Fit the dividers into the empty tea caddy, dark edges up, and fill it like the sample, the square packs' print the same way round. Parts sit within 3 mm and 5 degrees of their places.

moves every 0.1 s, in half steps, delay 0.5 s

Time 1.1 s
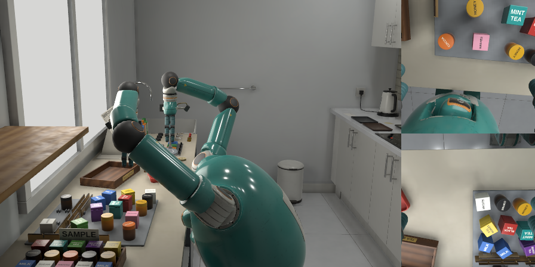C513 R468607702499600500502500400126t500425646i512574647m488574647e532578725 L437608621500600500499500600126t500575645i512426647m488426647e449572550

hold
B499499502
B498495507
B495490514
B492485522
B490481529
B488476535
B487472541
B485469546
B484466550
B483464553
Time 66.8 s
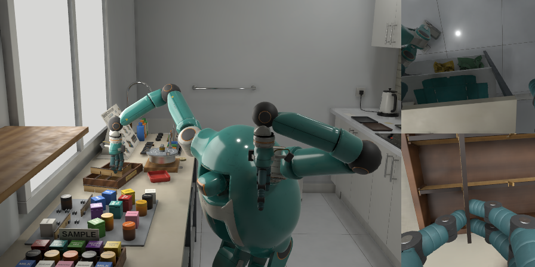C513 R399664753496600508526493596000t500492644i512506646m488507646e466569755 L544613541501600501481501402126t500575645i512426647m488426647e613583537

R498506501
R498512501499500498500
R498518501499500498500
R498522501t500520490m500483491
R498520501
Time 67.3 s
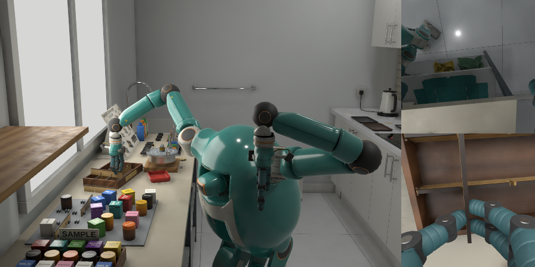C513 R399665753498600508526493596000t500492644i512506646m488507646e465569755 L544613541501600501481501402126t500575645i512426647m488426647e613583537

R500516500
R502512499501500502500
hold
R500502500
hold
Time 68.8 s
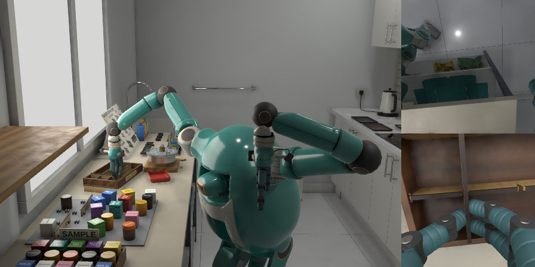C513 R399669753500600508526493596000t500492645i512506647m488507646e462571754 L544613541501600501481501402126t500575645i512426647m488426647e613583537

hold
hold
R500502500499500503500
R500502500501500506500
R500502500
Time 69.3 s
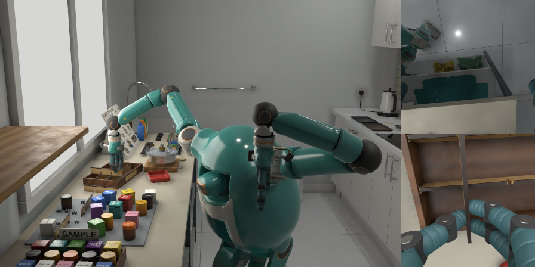C513 R399662753500600508526493596000t500492645i512506647m488507646e465570755 L544613541501600501481501402126t500575645i512426647m488426647e613583537

R500502500502500503500
R500506500
R500510500499500503500
R502510499499500503500
R502508499
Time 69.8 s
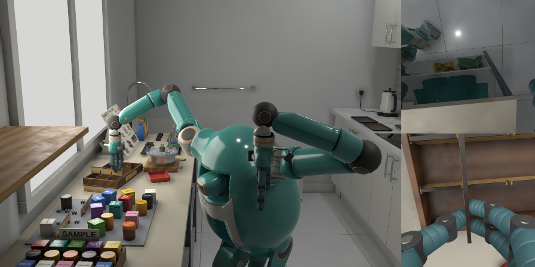C513 R399662753497600508526493596000t500492645i512506647m488507646e466569755 L544613541501600501481501402126t500575645i512426647m488426647e613583537

R503506501
R503506501
R502504499499500498500
R499504498500500496500
R497502499500500496500
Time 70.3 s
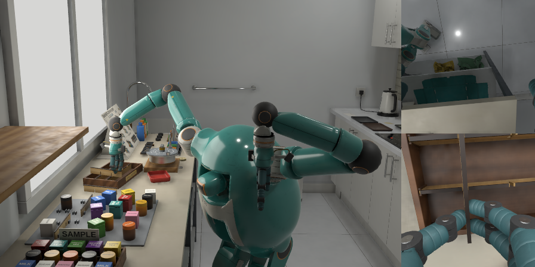C513 R399664752495600508526493596000t500492645i512506647m488507646e467569755 L544613541501600501481501402126t500575645i512426647m488426647e613583537

hold
R500500500
hold
hold
R500502500499500498500
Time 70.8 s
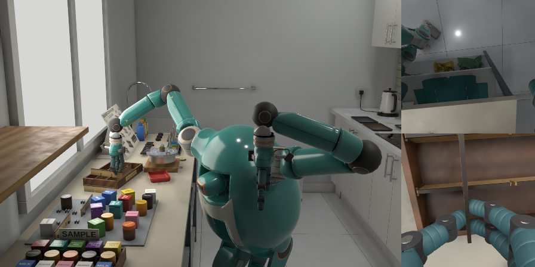C513 R399665752496600508526493596000t500492645i512506646m488507646e466569755 L544613541501600501481501402126t500575645i512426647m488426647e613583537

R498504501
R498512501499500498500
R498518501
R498522501
R500520500
R500516500
R500512500
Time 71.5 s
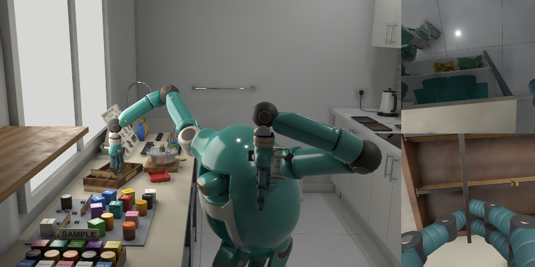C513 R399666752498600507526493596000t500492645i512506647m488507646e465570755 L544613541501600501481501402126t500575645i512426647m488426647e613583537

R500508500
hold
hold
Rt500515492i500486493m500487493
Rt500505498i500495498m500495498
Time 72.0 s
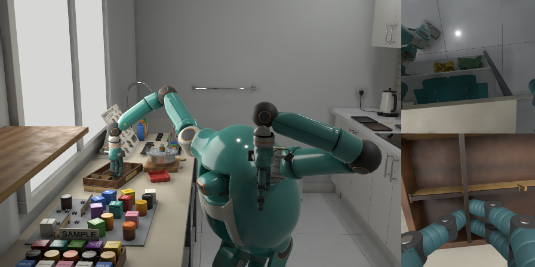C513 R399670753499600507526493596000t500492645i512506647m488507646e462571755 L544613541501600501481501402126t500575645i512426647m488426647e613583537

Rt500499500i500501500m500501500
Rt500498500i500502500m500502500
R500500500t500497500i500503500m500503500
Rt500496500i500504500m500504500
Rt500495500i500506500m500505500
Rt500497500
Rm500503500
hold
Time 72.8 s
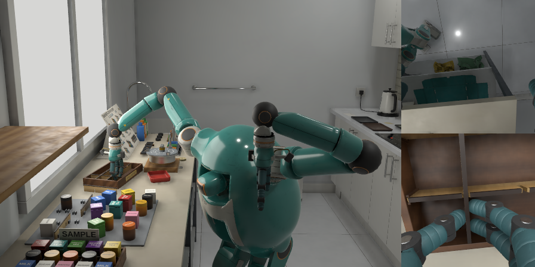C513 R399671753499600507526493596002t500489645i512508647m488509646e462571755 L544613541501600501481501402126t500575645i512426647m488426647e613583537

hold
hold
R500486500t500498500i500502499m500502500
R500470500i500502499
R500444500i500502500
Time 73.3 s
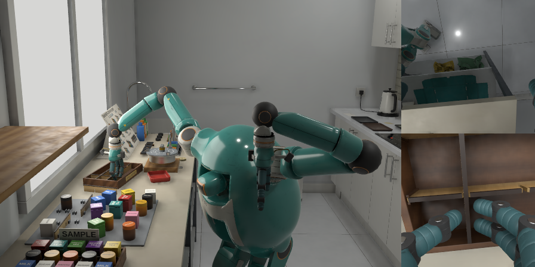C513 R399671753499600507526493596012t500485645i512515647m488514646e462571755 L544613541501600501481501402126t500575645i512426647m488426647e613583537

R501426497e530488503
R498430489499506498500
R496446477499514498500
R487472445499532498500
R478492414499548498500
R471502390499560498500
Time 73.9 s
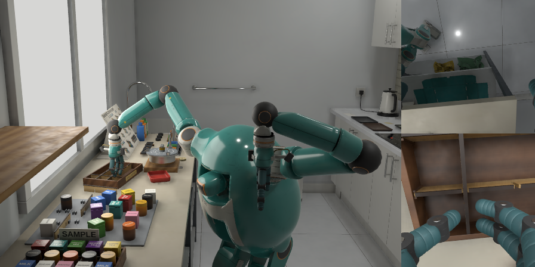C513 R399665753498600507526493596016t500483645i512516646m488516646e464570755 L544613541501600501481501402126t500575645i512426647m488426647e613583537

R470502381499568498500
R471502378499572498500e431538485
R470502381499572498500
R469500379499570498500
R471502383499570498500
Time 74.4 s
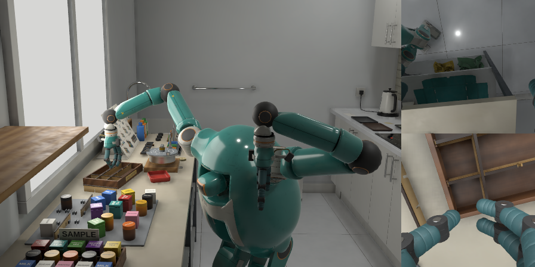C513 R397653744500600507542494591017t500483645i512517647m488516646e464568753 L544613541500600501481501402126t500575645i512426647m488426647e613583536

R471504387498568501500
R474506399498562501500
R483512427498544501500
R490516459500524500500
R495510484500510500500
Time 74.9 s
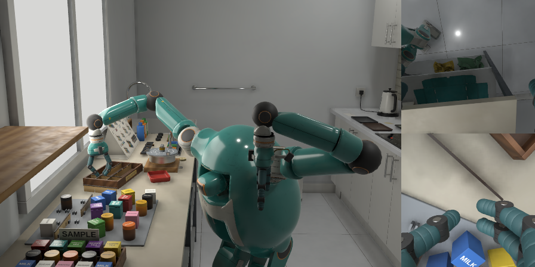C513 R388653709506600504590493544017t500483645i512517647m488516646e445578748 L544613541501600501481501402126t500575645i512426647m488426647e613583537

hold
hold
hold
hold
R499522503
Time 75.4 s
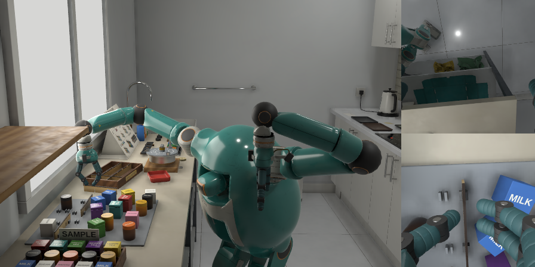C513 R383656686506600500600494500017t500483645i512517647m488516646e431591740 L544613541501600501481501402126t500575645i512426647m488426647e613583536

R499542503
R499550503
R498548501
R500542500
R500536500
R500524500
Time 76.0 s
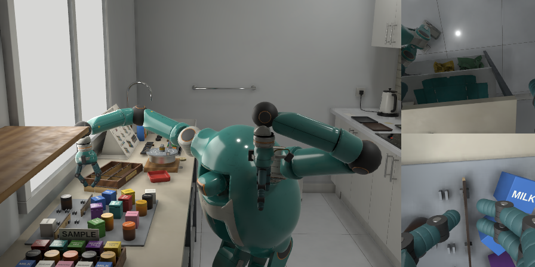C513 R383656686506600500600494499017t500483645i512517647m488516646e431592740 L544613541501600501481501402126t500575645i512426647m488426647e613583537

R500514500
R500506500
hold
hold
hold
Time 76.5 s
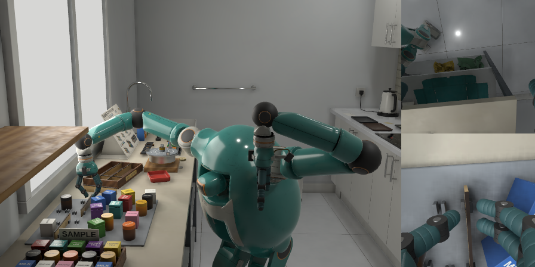C513 R383669686507600500600493499017t500483645i512517647m488516646e429595739 L544613541501600501481501402126t500575645i512426647m488426647e613583537

Rt500504500i500495500m500496500
hold
Rt500504500i500495500m500496500
Rt500504500i500495500m500495500
Rt500504500i500495500m500495500
Rt500504500i500495500m500495500
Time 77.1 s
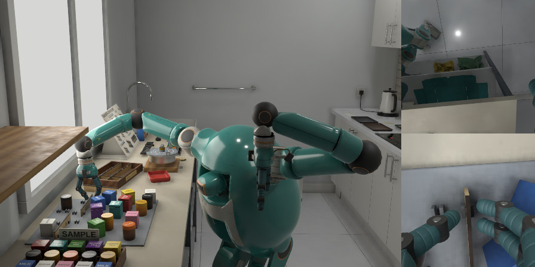C513 R383671686506600500600494499017t500483645i512517647m488516646e429596739 L544613541501600501481501402126t500575645i512426647m488426647e613583537

Rt500504500i500495500m500495500
Rt500499500i500498500m500498500
Rt500507497i500493497m500494497
Rt500516492i500487494m500488494
Rt500523487i500483491m500484491
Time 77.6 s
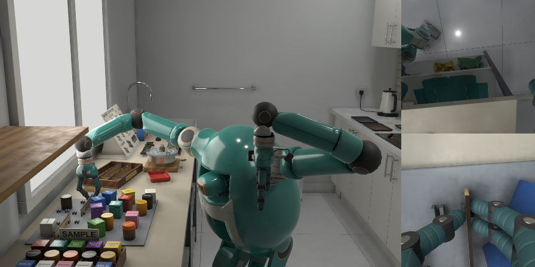C513 R383671686506600500600494499003t500489645i512509647m488510647e429596739 L544613541501600501481501402126t500575645i512426647m488426647e613583537

hold
R500492500t500521488i500483491m500483492
R500478500
R500456500
R500432500
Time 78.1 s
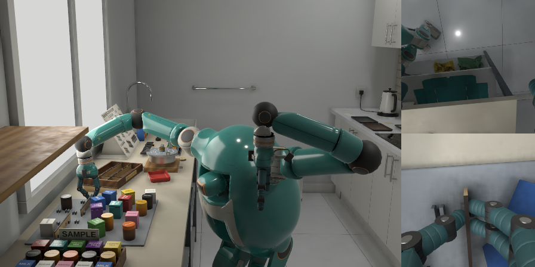C513 R383671686506600500600494499000t500491645i512507647m488507646e429596739 L544613541501600501481501402126t500575645i512426647m488426647e613583537

R504434514500510500500
R510458538500526500500
R520482570500544500500
R527494602498564501500
R533498620498578501500e586422536
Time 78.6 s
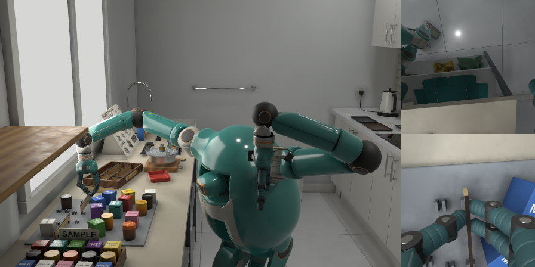C513 R383665686506600500600494499000t500492644i512507646m488507646e430594739 L544613541501600501481501402126t500575645i512426647m488426647e613583537

R535498623498582501500e583432528
R533498624498582501500
R533500624500580500500
R532500627500582500500
R534498626498582501500
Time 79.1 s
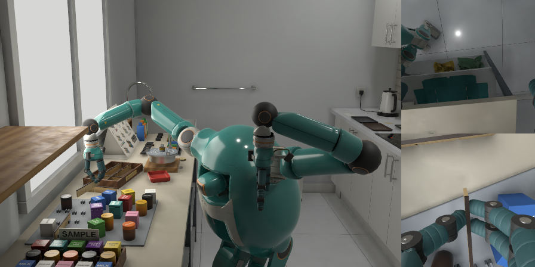C513 R386657700505600498595494468000t500492644i512507646m488507646e441581746 L544613541501600501481501402126t500575645i512426647m488426647e613583537

R533500624499582503500e546476503
R533500624501580502500e536486502
R527506607501568502500e520492502
R521516580501552502500e506500503
R512524549502534499500
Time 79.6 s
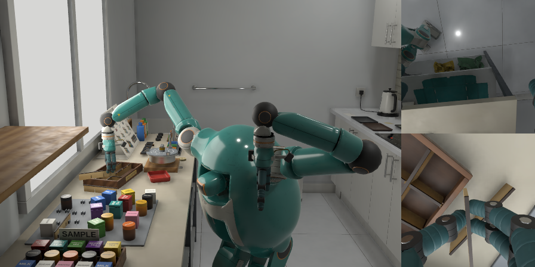C513 R396657737500600493539493408000t500492644i512507646m488507646e461566750 L544613541501600501481501402126t500575645i512426647m488426647e613583537

R505526520502514499500
R501520506
hold
hold
R502500499500500500500
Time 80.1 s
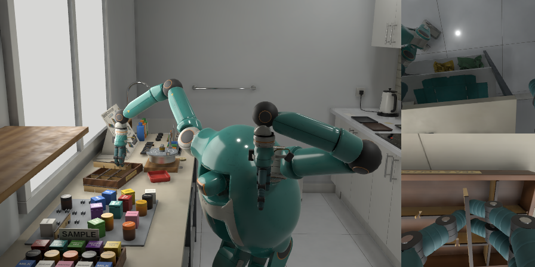C513 R403658764495600494482493402000t500492644i512507646m488507646e469562751 L544613541500600501481501402126t500575645i512426647m488426647e613583537

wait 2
R501502502498502501500
R504506502498504504500
R503510501
R502510499499500503500
R500510500
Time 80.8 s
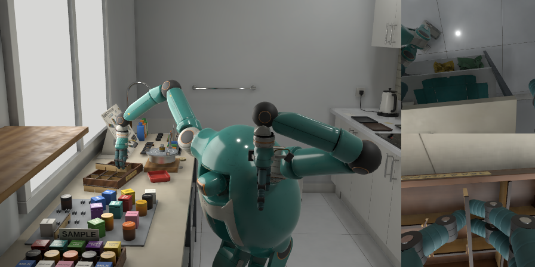C513 R404662766495600495475494403000t500492644i512507646m488507646e467563752 L544613541501600501481501402126t500575645i512426647m488426647e613583537

R502508499501500502500
hold
R503502501
R500504500499500494500
R497506499498500492500
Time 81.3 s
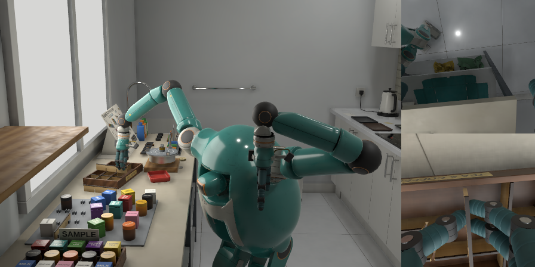C513 R404664767493600494474492404000t500492644i512507646m488507646e468564752 L544613541500600501481501402126t500575645i512426647m488426647e613583537

R497506499499500494500
R498508501498500497500
R498514501499500498500
R498520501
R500522500
